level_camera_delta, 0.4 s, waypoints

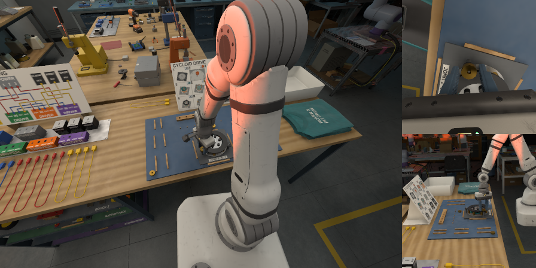R 8 634 404, -3 100 1, -57 -2 82, 35. Base. Head -6 52. Camera 708, 0 79 62, 100 0 0

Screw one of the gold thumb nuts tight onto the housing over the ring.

R499500501500500500466 B500500500 E496499
